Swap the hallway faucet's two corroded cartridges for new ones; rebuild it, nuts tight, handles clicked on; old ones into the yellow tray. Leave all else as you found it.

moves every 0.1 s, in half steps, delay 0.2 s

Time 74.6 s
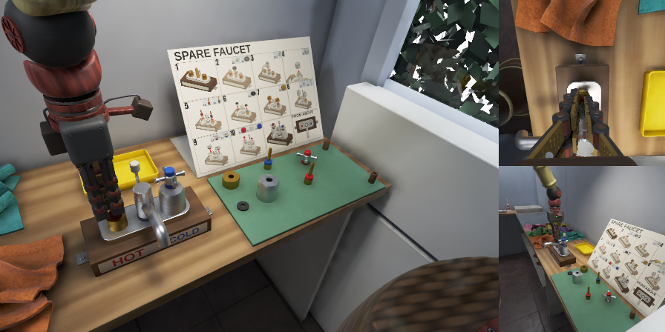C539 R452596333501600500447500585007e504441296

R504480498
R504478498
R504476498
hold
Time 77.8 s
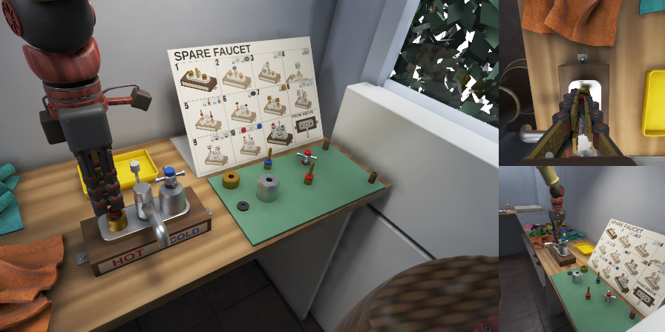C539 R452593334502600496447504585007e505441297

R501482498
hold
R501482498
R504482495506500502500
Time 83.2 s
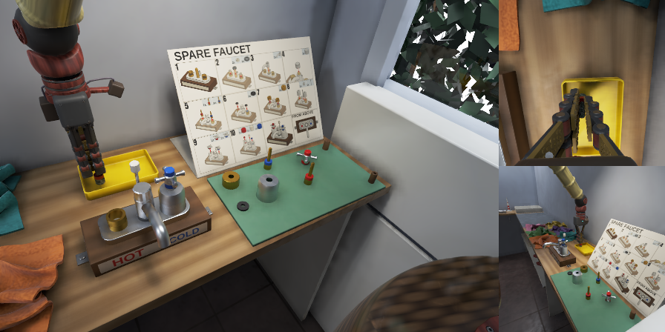C539 R428608370500600500447500585006e491471317

R504506498
R504506498
R504508498
R503496497
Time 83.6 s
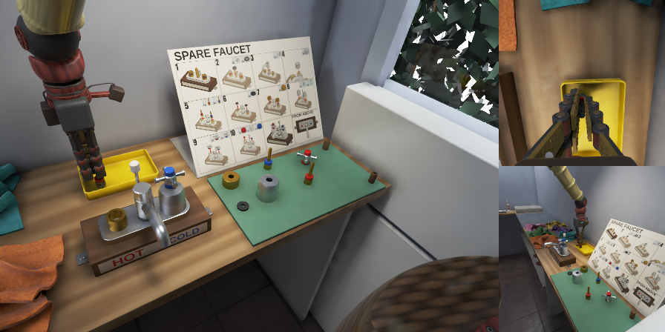C539 R428610370500600500447500585006e491473317

hold
hold
hold
hold
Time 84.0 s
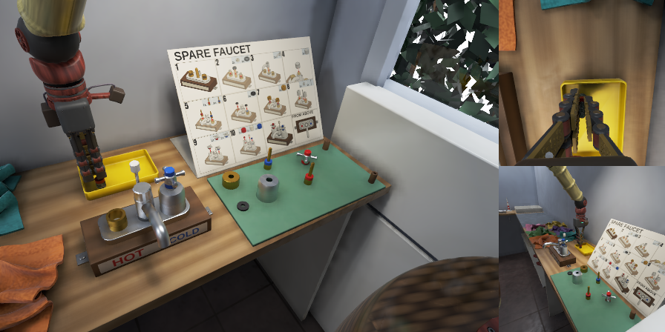C539 R428610370500600500447500585006e490473317

hold
R503496500502500501517
hold
hold
hold
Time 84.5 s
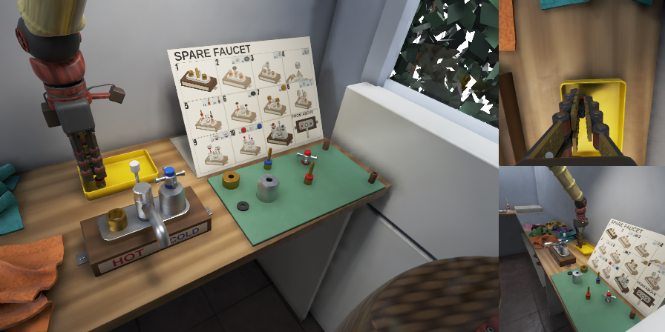C539 R428610370500600500447500585006e491472317

hold
hold
hold
hold
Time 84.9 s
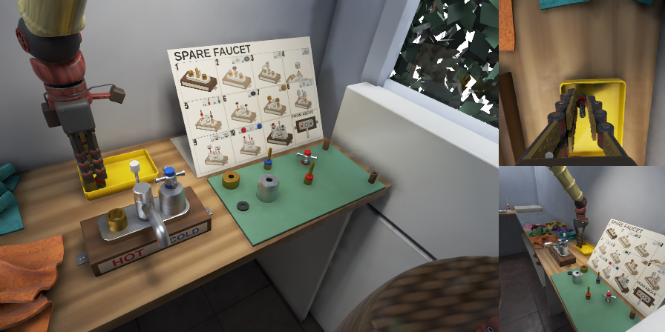C539 R428610370500600500447500585019e491472317

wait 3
R503476497
R503454497
R504442498
R508446499500500500509
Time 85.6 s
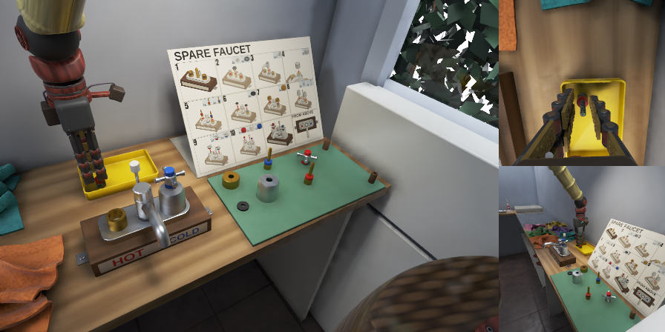C539 R428606370500600501447499585024e491469316

R526460500
R543472504
R573482508
R595484510
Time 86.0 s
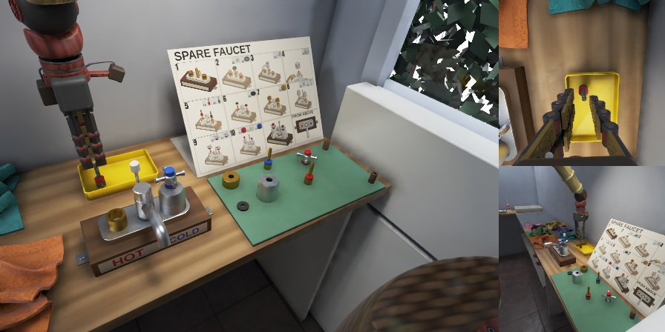C539 R431599370500600501447499585025e494464315

R611486513
R616488512498500499500
R616492512
R614494512
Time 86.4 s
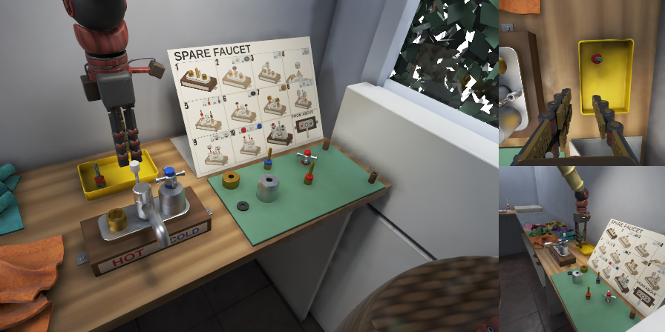C539 R453596373499600500447499585033e506453317

R615494511
R616492512
R618494513
R617496515
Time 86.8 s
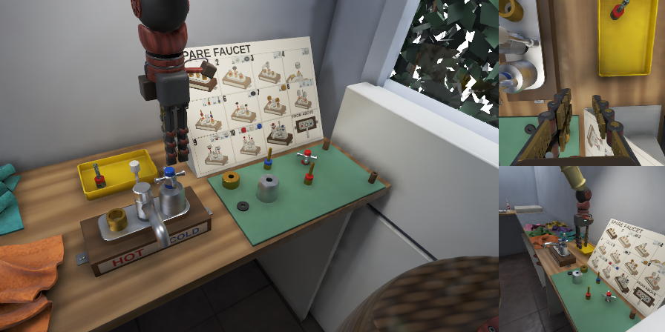C539 R477595376499600500447500585033e519446319

R616498512
R615496514
R616496512
R616496512
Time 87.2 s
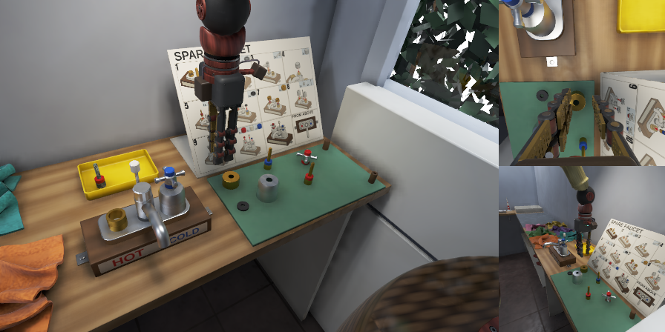C539 R500595379499600500447500585033e531442321

R616498512
R615498514
R612500514
R608500513
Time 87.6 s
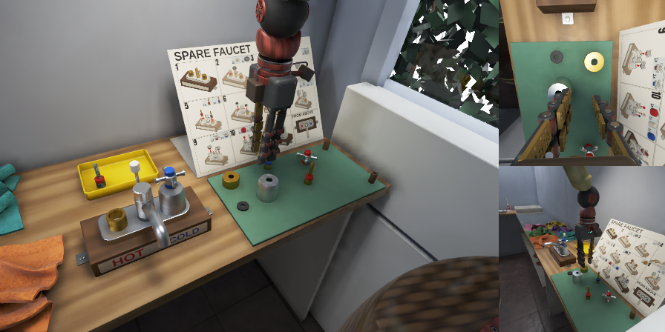C539 R524595381499600500447500585033e544440323

R595500510
R581500509
R563502508
R547502505
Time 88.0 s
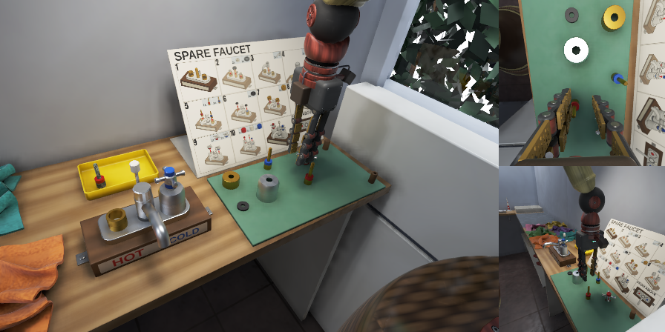C539 R544596384499600500447500585033e555439325

R526502503
R510498500
hold
hold
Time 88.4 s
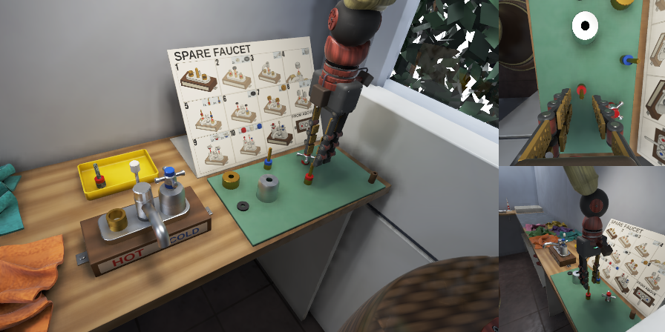C539 R550597385499600500447500585033e558440326

hold
hold
R500496497
hold
hold
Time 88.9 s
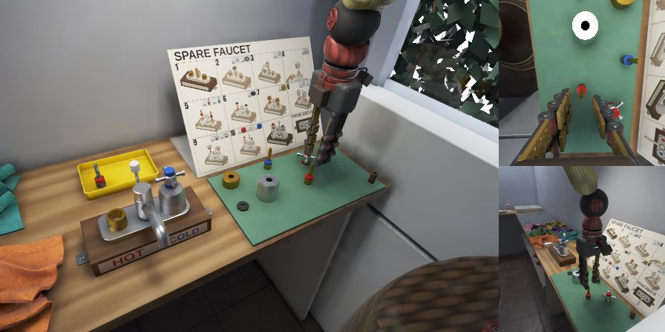C539 R550597385500600500447500585033e558440326

hold
R501512498
R501528498
R501542498
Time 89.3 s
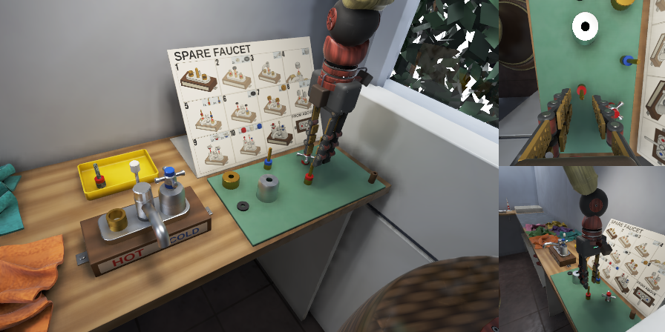C539 R550598385500600500447500585033e558440326

R501544498
R501544498
R503540497
R503530497
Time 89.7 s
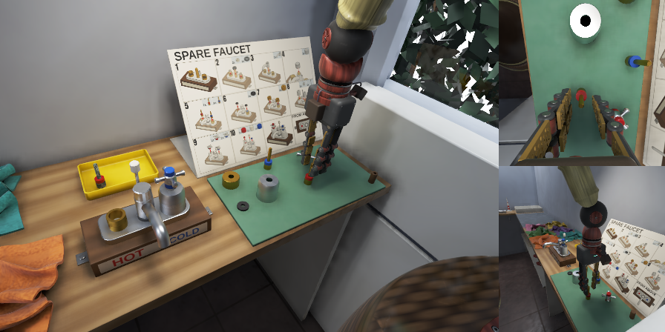C539 R550607385500600500447500585033e557447331

R503520497500500500481
R501508498
R501502498
hold
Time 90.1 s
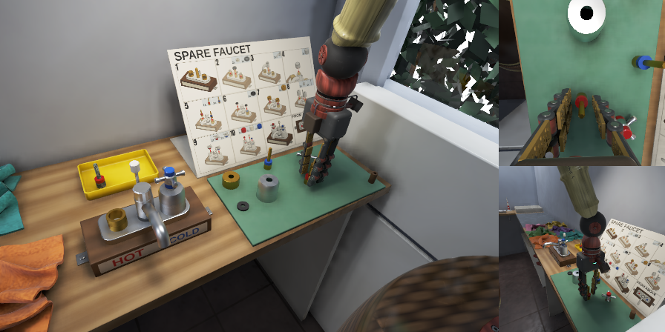C539 R550612384500600499447500585033e557451334

hold
hold
hold
R498482496
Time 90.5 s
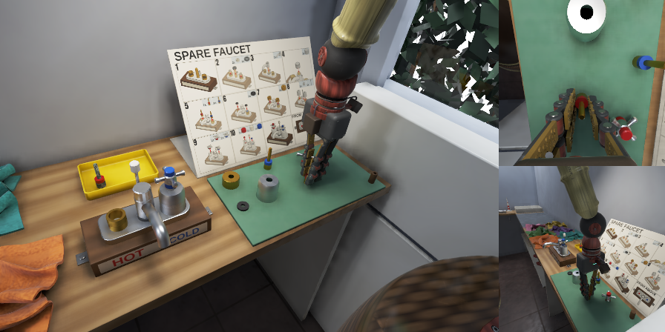C539 R550613385500600500447500585019e557451334

R492466494500500500493
R476454485502500501504
R457452473
R436448461500500500500
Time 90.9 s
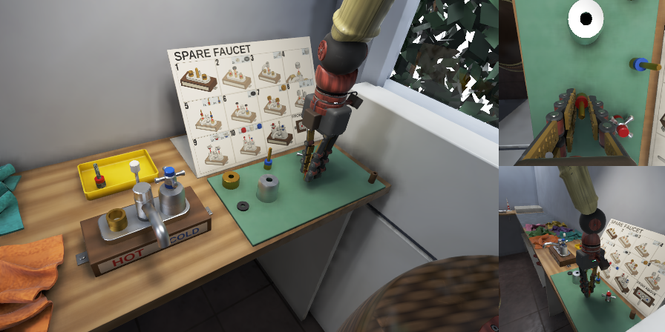C539 R547607384500600500447500585018e556447331

R422442457
R416440455
R417440453
R417442453
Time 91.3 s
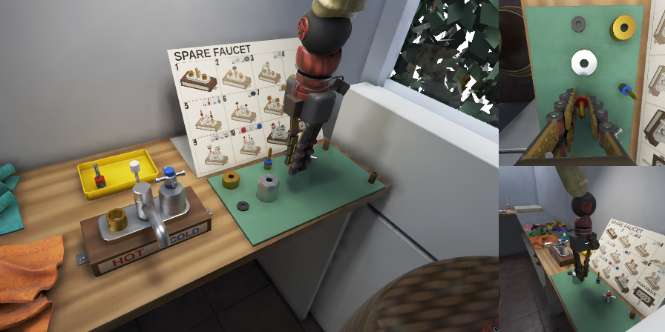C539 R532597375500600501447500585018e548438321

R414442454
R414444451
R414446451
R414448451
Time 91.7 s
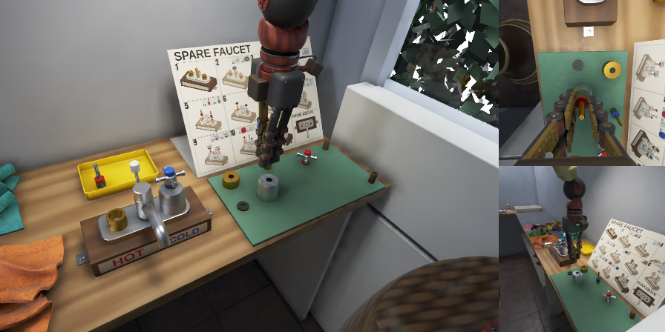C539 R517587367501600501447500585018e542432313

R413448452
R411452451
R409456450
R407460450
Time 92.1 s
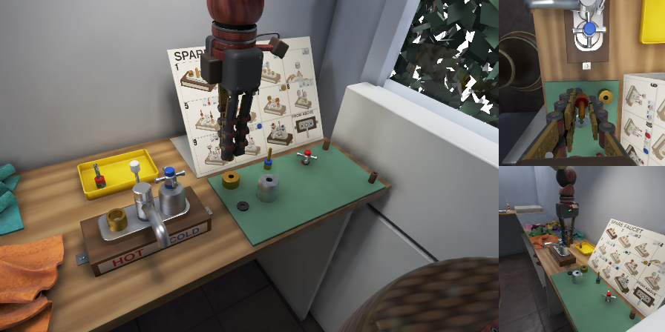C539 R496576356501600500447500585018e534425300

R405464449
R405476449
R404488448
R408508449
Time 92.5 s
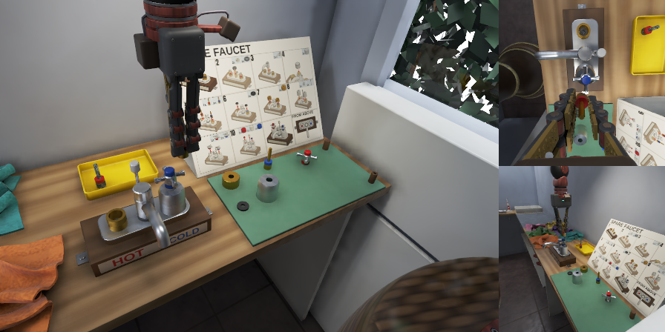C539 R476569346501600500447500585018e527423293

R415528452
R431554462
R449570471
R471576482
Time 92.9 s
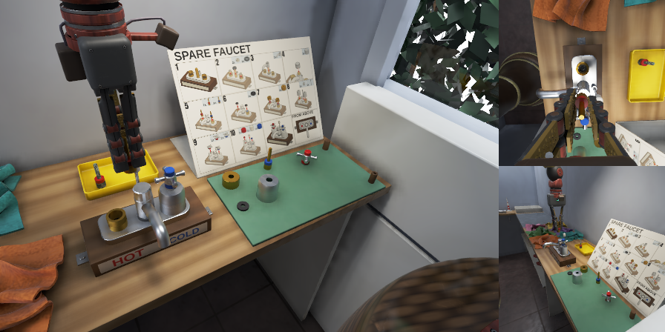C539 R460573337501600500447500585018e519426291

R486568491
R495554496
R500540497
R503522497
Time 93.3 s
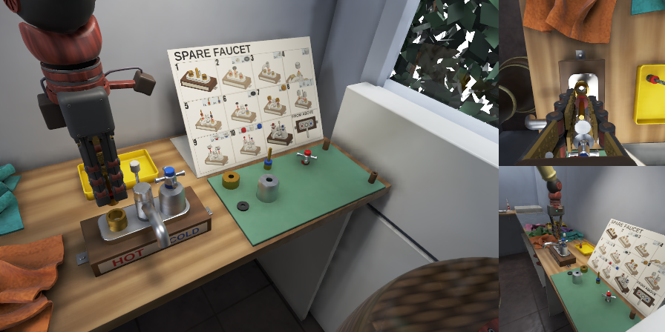C539 R454588334501600500447501585018e509436294

R503506497
hold
hold
hold
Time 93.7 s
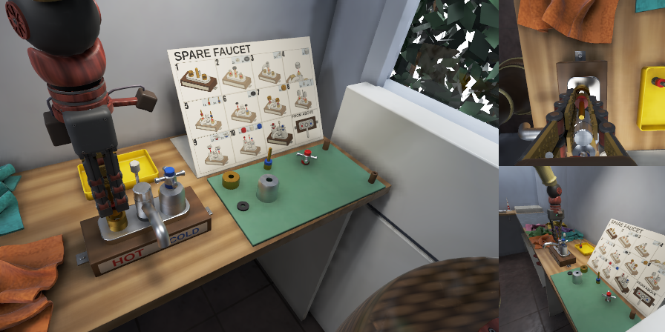C539 R453593334500600500447500585018e506439296

hold
R503496500
hold
R503496500
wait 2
R503498497508500506500
R504502495515500510500
